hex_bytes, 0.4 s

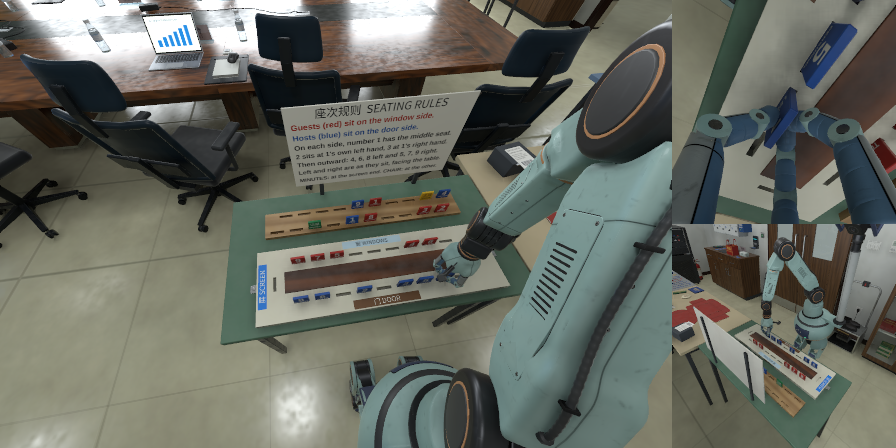R 329 687 275, 0 100 0, -17 0 99, 3, tips 0 -13 146, 5 5 144, -6 5 144. Base. Camera 719, 0 83 55, 100 0 0

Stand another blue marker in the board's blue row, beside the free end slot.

7FE801868800800800EEA8007BA83A84882B8577C082A84C800800800
